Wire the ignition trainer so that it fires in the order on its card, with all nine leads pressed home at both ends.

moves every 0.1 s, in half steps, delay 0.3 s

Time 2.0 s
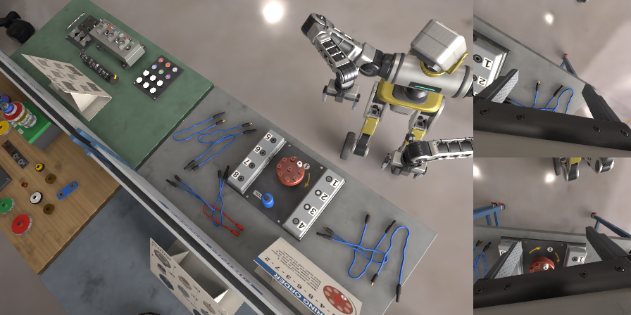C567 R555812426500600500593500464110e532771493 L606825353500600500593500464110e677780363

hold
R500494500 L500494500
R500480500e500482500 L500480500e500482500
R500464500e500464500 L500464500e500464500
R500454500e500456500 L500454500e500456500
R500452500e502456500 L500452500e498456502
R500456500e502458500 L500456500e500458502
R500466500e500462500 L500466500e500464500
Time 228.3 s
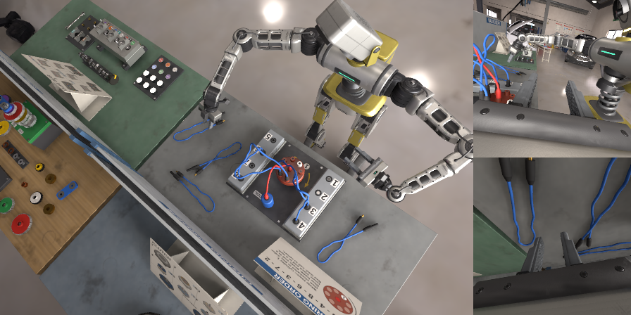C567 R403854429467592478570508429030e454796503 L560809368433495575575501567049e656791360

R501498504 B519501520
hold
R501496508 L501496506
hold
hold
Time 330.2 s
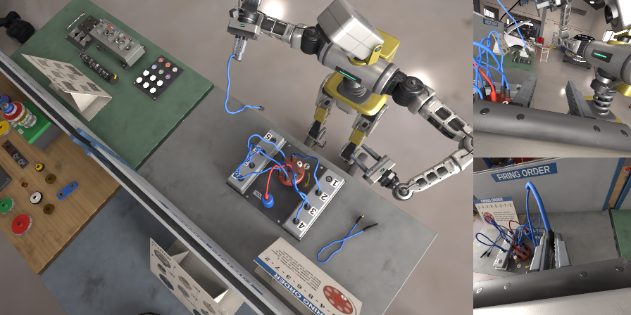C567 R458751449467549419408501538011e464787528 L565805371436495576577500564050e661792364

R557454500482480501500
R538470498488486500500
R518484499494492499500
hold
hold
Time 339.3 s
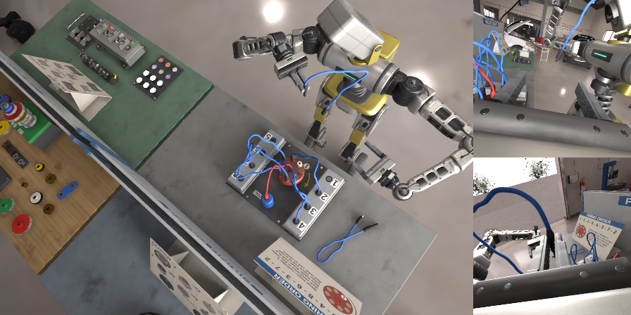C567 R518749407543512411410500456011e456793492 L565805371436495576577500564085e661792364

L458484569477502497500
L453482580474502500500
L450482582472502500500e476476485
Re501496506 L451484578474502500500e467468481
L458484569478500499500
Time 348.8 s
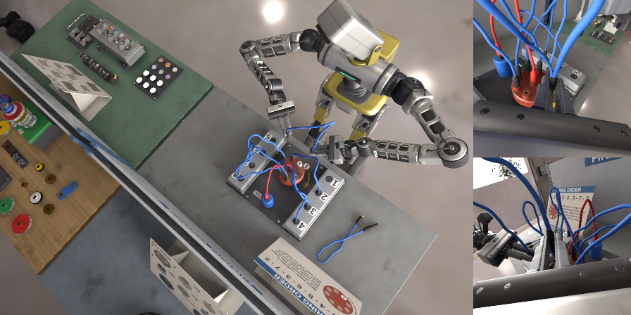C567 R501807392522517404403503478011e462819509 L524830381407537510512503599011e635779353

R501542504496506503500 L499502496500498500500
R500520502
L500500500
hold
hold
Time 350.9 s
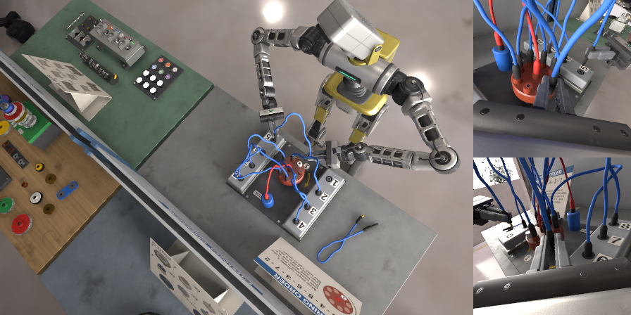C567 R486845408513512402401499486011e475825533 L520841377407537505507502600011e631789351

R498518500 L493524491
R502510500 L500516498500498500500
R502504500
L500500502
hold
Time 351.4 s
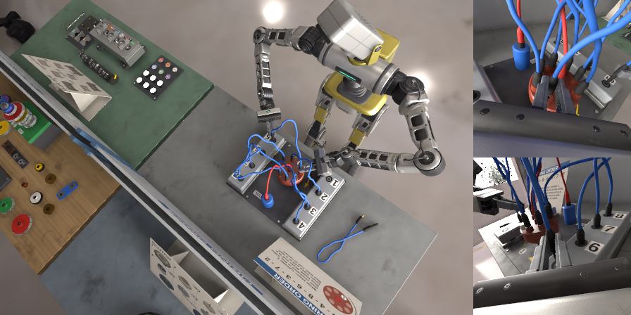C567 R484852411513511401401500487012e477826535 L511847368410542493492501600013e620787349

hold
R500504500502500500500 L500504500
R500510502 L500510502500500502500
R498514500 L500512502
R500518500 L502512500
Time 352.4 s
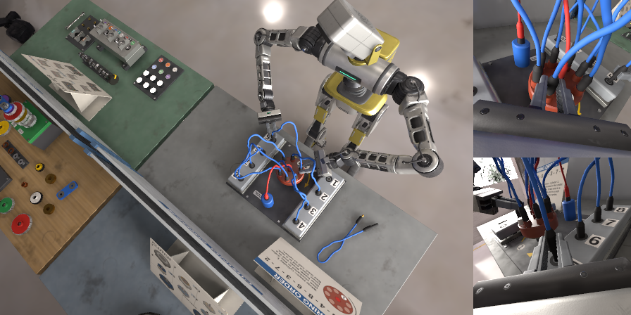C567 R484857411513512402401500487016e478828534 L512850368409541492492501600016e620791349

R500526500e501508496 L498528500
R500534500e501510494 L498532500
R500540498e501510494 L498530500
R500538498 L498534500
R500536498 L498538500
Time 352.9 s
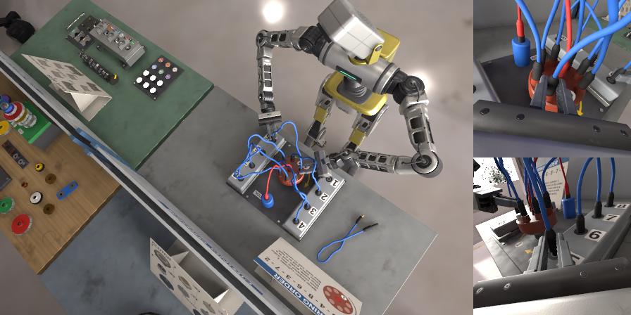C567 R484860411513510401401499487016e480831533 L512852368409540492491501600017e620794349

R500534498
hold
R500526498 L498532500
R500518498 L498524500
R500512498 L498516500
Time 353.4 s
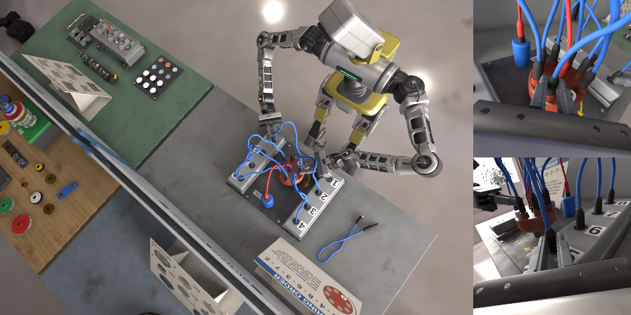C567 R484863411513509401401499487016e480833532 L512852368408538491491502600017e620796349

R500506500 L498510500
R500504500
hold
R500504500
hold
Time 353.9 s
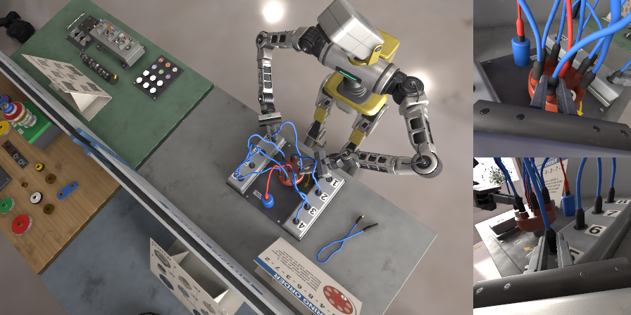C567 R484863411513511401401500487016e480832533 L512852368409540492492501600017e620794349

L500500500500500500500
hold
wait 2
R500504500502500500511 L498500500500500500510
hold
hold
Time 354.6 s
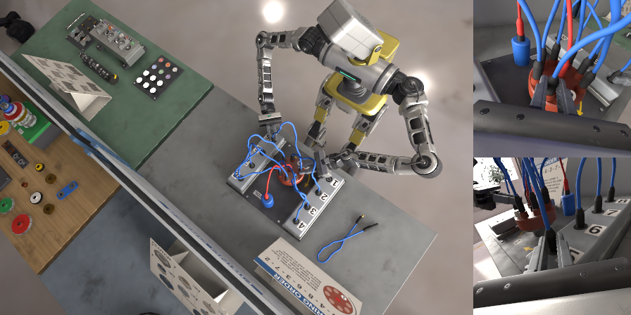C567 R484863411513511401401500487016e480832533 L512852368409540492492501600017e620794349

hold
R500500502 L502502500
R498498510 L514498500502500498500
R497496521 L529492502
R498494529 L537484503500502500503
R499494533502500502524 L542480496498504500500
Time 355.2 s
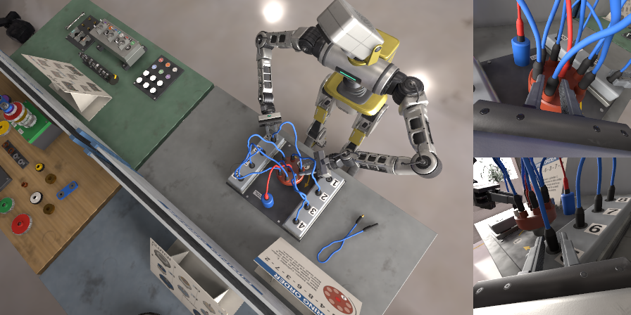C567 R484863411513512402401500487027e479831533 L512852368409540492492501600027e620794349

R508494529509494503500 L543476479494512501500
R521494521515488504500 L545472463490520503500
R529496508517484507500 L544472455490524503500
R530500497517484507500 L540476456490524503500
R528500496517484507500 L536478458488524504500
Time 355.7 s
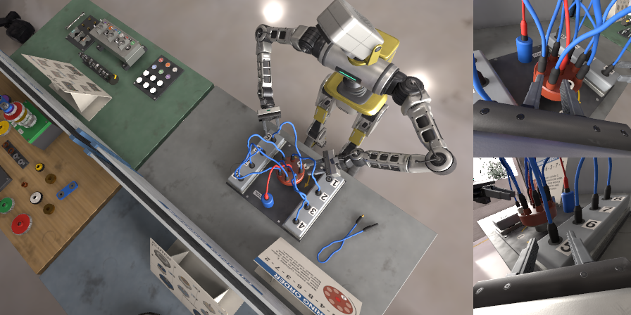C567 R484862419514515402401500485051e479824538 L522848366409541495496502600030e633790351

R526500496515486508500 L531482463490520503500
R520498497511490506500 L524486472494514503500
R516500498509492505500 L519488477495512505500
R516500500509490505500 L519488477495512505500
R516498498509490505500 L519488479496512503500
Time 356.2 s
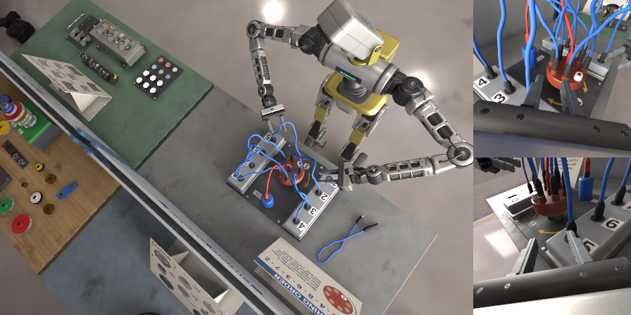C567 R492861419526532409404496471051e470812533 L532841355408538512517512598030e650796357

R514498498509492505500 L519488479496512503500
R516494498509490505500 L518488475494512503500
R516484500507484505500e484464476 L523488466494512501500
R516478502505482505500e489468483 L527488462494514499500
R518478501505482505500e492474485 L527488462492514499500
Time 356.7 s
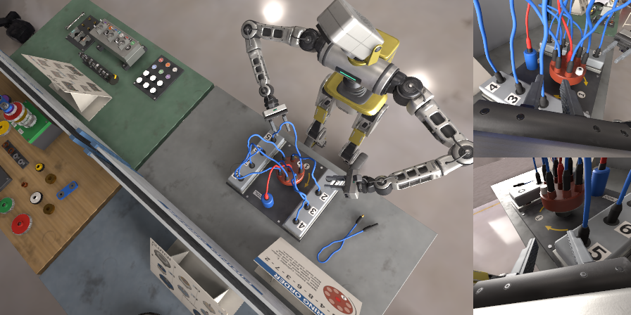C567 R496861418532541414407494463051e465805528 L538837348409536521528517594030e654798360

R514466502502478500500e498484498 L529488449491514493500
R505444509495472493500e506492515 L535492426487514484500
R496428515486472488500 L537500411484508472500
R490422514481474483500 L532510406482500462500
R486424516480476477500 L524520407483492454500e446470478
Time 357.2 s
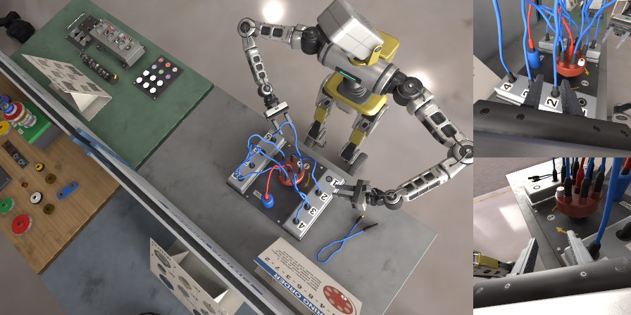C567 R501854418544546423415493447051e462797524 L546834337413539530541524588030e653797359

R482424517480478475500 L515528415484484450500e442464478
R478424517480480473500 L511530424484480448500e438468481
R478426517480482473500 L512532431486478448500e433468484
R482434515482484476500 L515534439486476449500
R484444515487486480500 L519536449489474451500
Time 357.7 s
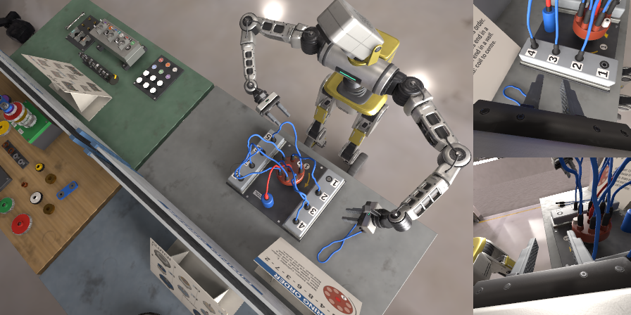C567 R498833423568524431429496429051e465796529 L554837312433571521547520586030e640791353

R488456512491488483500 L526540460491470453500
R491470507494492487500 L532542471493466455500
R495482505495496493500 L540546486496462458500
R498494502497498496500 L545550501499458464500
L551552519499454470500
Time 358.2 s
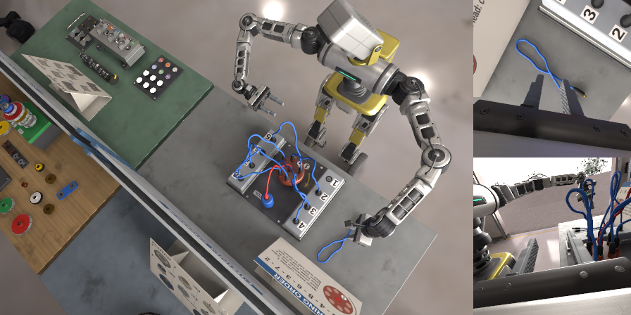C567 R493816427580499440440499420051e464796528 L559847297471596501533509594030e623785350

L555554532500450474500
L556554538503450477500e524520500
L555550540505450481500
L548544535506458485500
L534532527504470489500
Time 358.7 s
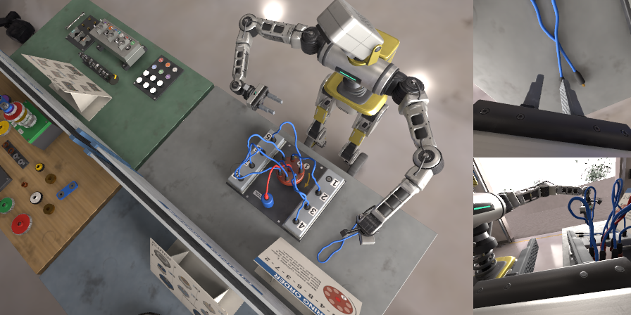C567 R492814428581495442442500419051e464797527 L572860299505600495494505600030e619785350

L519518517503482493500
L507508507501492496500
L502502502
hold
hold
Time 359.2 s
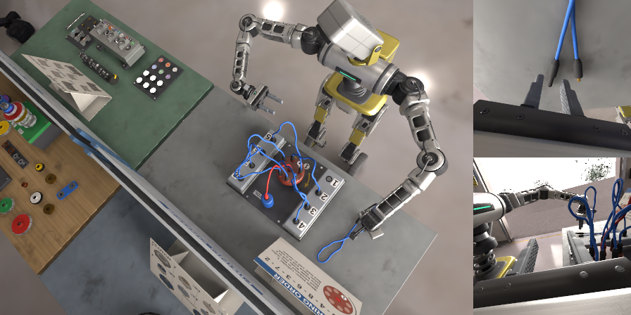C567 R492814428581495442442500419051e464797527 L583871307518598503461504592030e623789350

hold
hold
L500498498
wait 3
L500520500500500502500
L500538500500502502500
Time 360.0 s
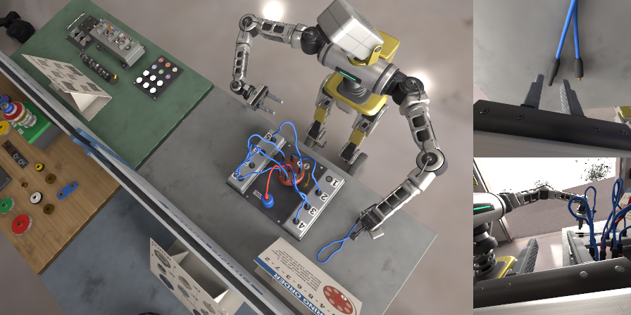C567 R492814428581495442442500419051e464797527 L583871307519598504461504592030e622789349

L500538500
L500528500
L500520500498500502500
L500514500
L500510500
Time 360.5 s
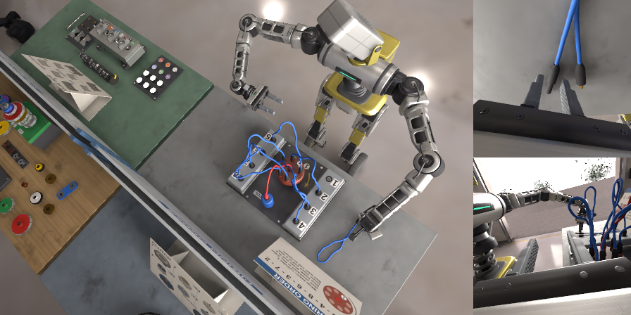C567 R492814428581495442442500419051e464797527 L583877307519598504461504592030e621792349

L500510500
L500510500
L500510500
L500510500
L500508500
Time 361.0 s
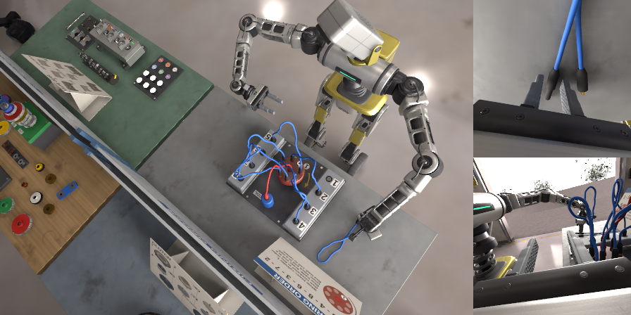C567 R492814428581495442442500419051e464797527 L583881307518598503461504592030e621794349

L500504500
hold
L500500500500500500470
hold
hold
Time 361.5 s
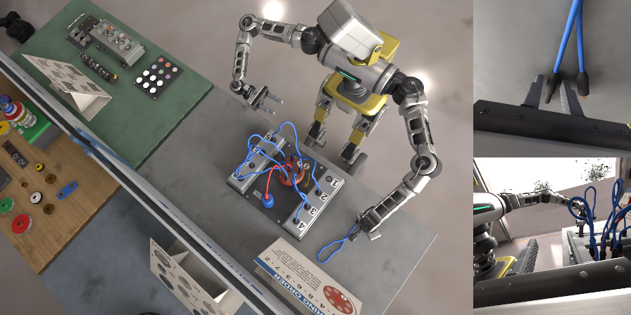C567 R492814428581495442442500419051e464797527 L583883307517598503461504592030e620795349

hold
L502498500
L500482500
L500464500
L500454500
L500450500
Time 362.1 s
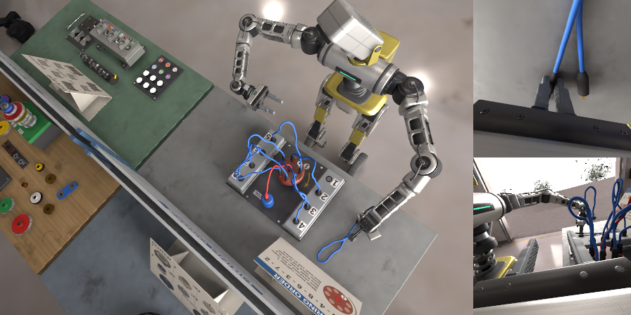C567 R492814428581495442442500419051e464797527 L583883307517598503461504592010e620795349

L500448498500502500500
L498446498501504504500
L494440499499506508500
L494436499500508512500
L494434499500510514500
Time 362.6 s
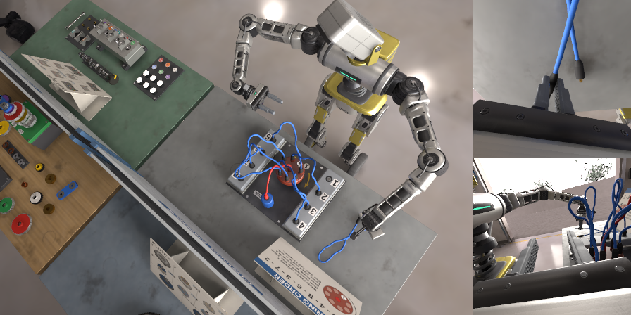C567 R492814428581495442442500419051e464797527 L583871307517598503462504592010e624789350

L492432499498510514500e530472510
L494432499498510514500e528474510
L492432499500510516500e526480510
L492432499500510516500
L492432499500510516500
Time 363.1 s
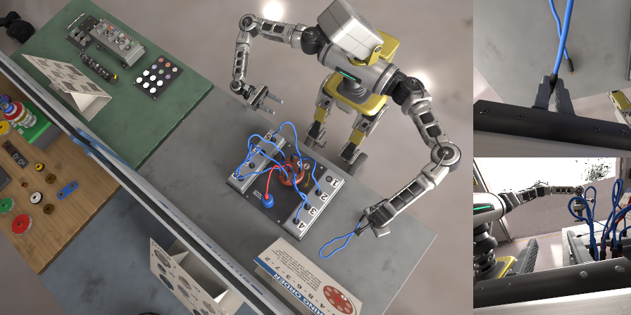C567 R492814428581495442442500419051e464797527 L582853307506600501469501595010e632782352

L492432499500508516500
L492432499500508516500
L492432501500508516500
L492430499500508516500
L491430497503508518500
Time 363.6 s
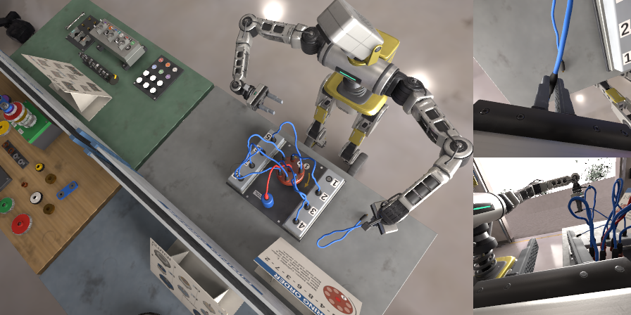C567 R492814428581495442442500419051e464797527 L579834307491600501478497598010e638778354

L490432498503506520500
L490432498501506520500
L490430498501504520500e501482506
L488430498501502522500e501482506
L487430496502502524500e499486504
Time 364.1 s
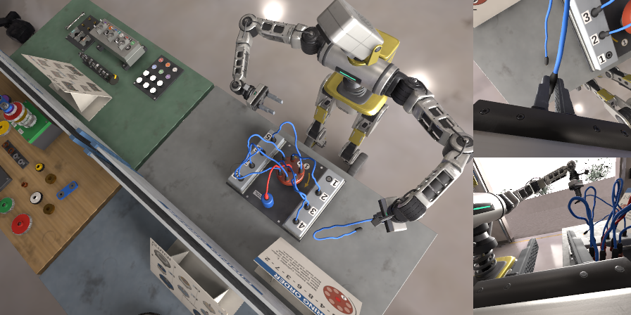C567 R492814428581495442442500419051e464797527 L577814306474597503486493599010e640775356

L487430496500502524500
L487430494500500526500
L487428494502498528500
L487428492503496530500
L486428490501494530500
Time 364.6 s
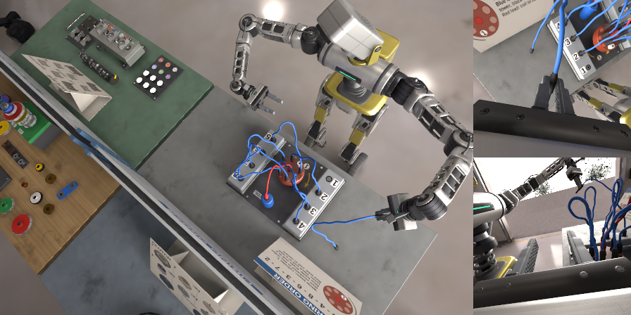C567 R492814428581495442442500419051e464797527 L574795305455589505491490599010e640771357

L484428490501494532500
L484426490499492535500
L484428488499490535500
L486426486499490535500
L486426486499490536500
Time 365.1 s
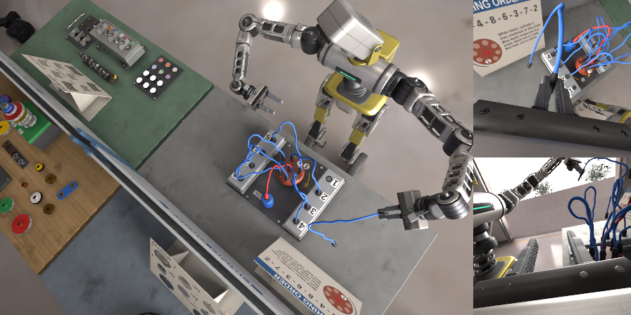C567 R492814428581495442442500419051e464797527 L570775303431572504491486599010e638768357

L484426488499488536500
L488428488499488535500e509496505
L490440489498492529500
L493454491497494521500
L495476495500496510500
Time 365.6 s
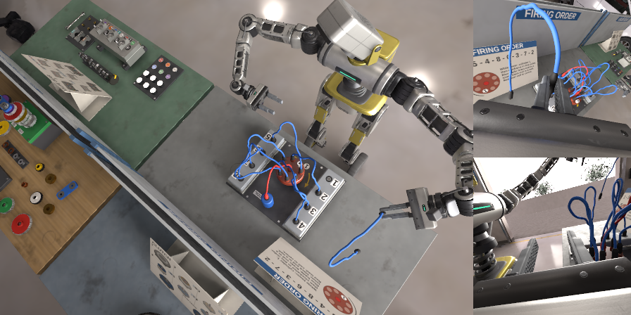C567 R492814428581495442442500419051e464797527 L566754300411546496486482597010e639768357

hold
hold
L500500500498500500500
hold
hold
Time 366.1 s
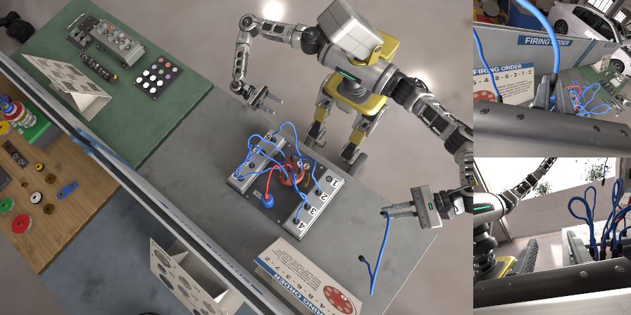C567 R492814428581495442442500419051e464797527 L564744298405531491484480597010e640767358

hold
hold
hold
hold
hold
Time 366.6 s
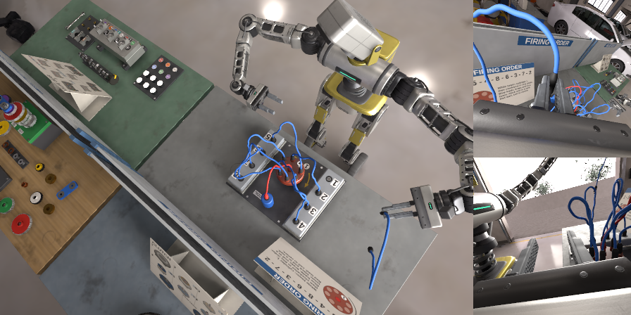C567 R492814428581495442442500419051e464797527 L564744298405531491484481597010e640767358

hold
hold
hold
hold
hold
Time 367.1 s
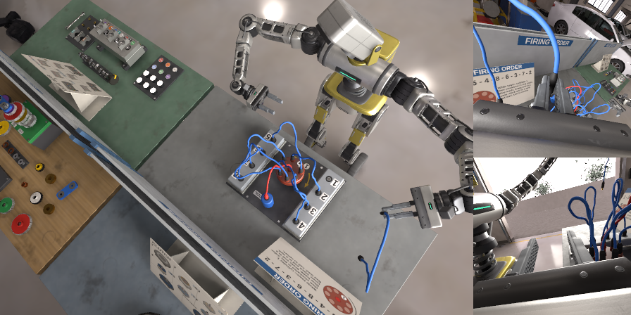C567 R492814428581495442442500419051e464797527 L564744298405531491484481597010e640767358

hold
hold
hold
hold
hold
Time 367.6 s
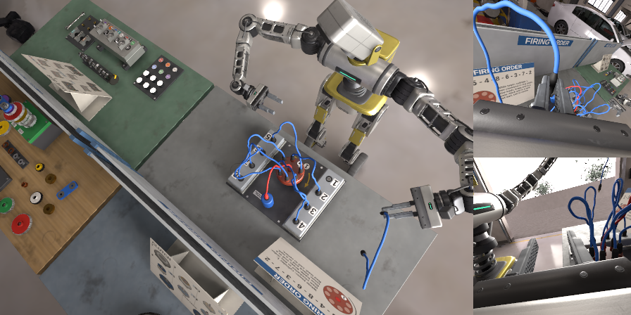C567 R492814428581495442442500419051e464797527 L564744298405531491484481597010e640767358

hold
hold
hold
hold
hold
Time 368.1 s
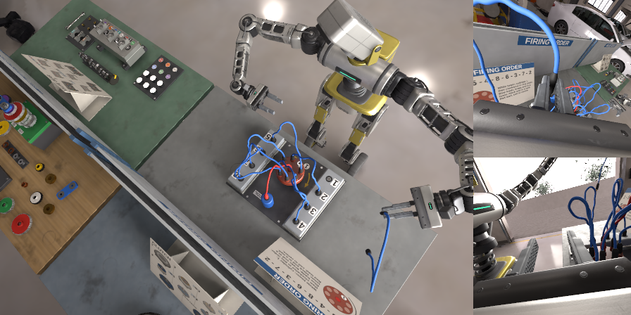C567 R492814428581495442442500419051e464797527 L564744298405531491484481597010e640767358

hold
hold
hold
hold
hold
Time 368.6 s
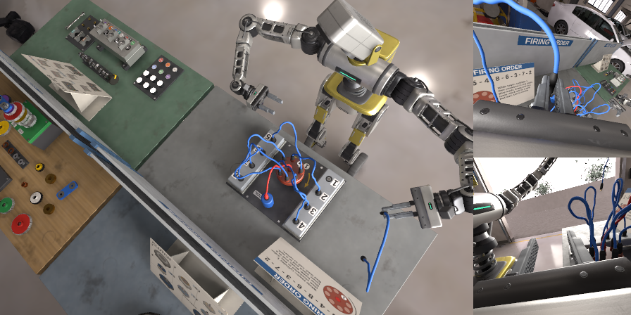C567 R492814428581495442442500419051e464797527 L564744298405531491484481597010e640767358

hold
hold
hold
hold
hold
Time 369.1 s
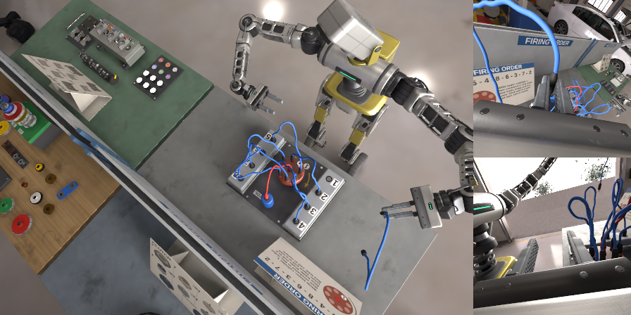C567 R492814428581495442442500419051e464797527 L564744298405531491484481597010e640767358

hold
hold
hold
hold
hold
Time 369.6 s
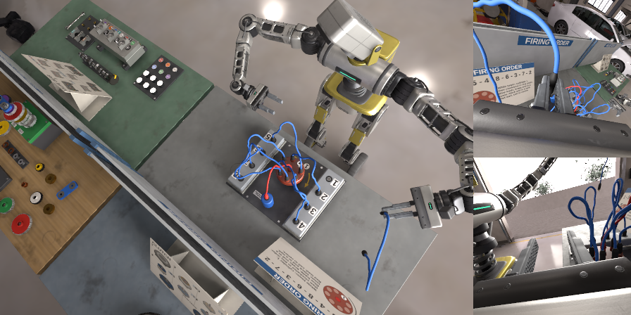C567 R492814428581495442442500419051e464797527 L564744298405531491484481597010e640767358

R500500500500500500534 L507504521499510504500
L517508544497522507500
L530512566493536509500
L537514587492546511500
L541516599494552515500
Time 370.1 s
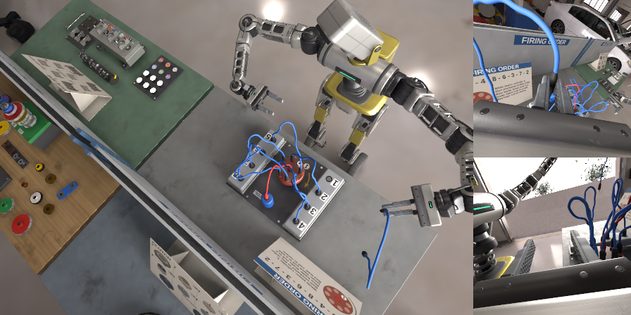C567 R492814428581495442442500419077e464797527 L565745301405529495490482598010e641768358

L542518605496556515500
L535518608496554515500
L525518610498552514500e528524510
L511518612498548510500e524518511
L496516610497542509500e517514507
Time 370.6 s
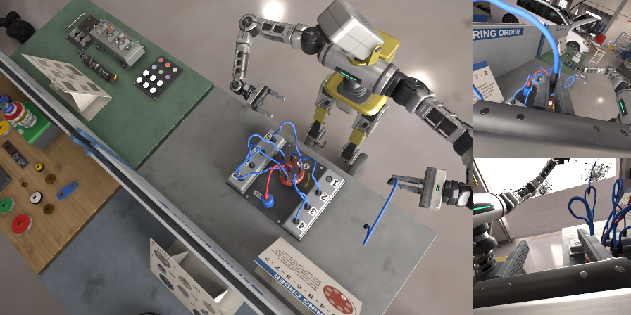C567 R492814428581495442442500419085e464797527 L575749326409518537535489593010e651778360

L482516606499536506500e511512504
L471514601499530504500e504506501
L460512597496526503500
L451514592496520501500
L447512589494516501500
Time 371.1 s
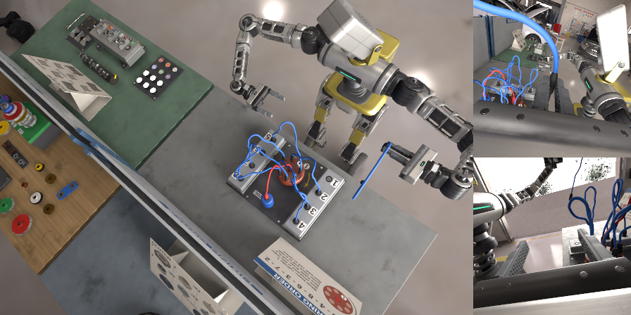C567 R492814428581495442442500419085e464797527 L575754356429512569569495572010e657784362

L444510585494514501500
L440510584496514499500e467480485
L440512584496514499500e461476484
L445510579494512501500e457482482
L452508570496510501500
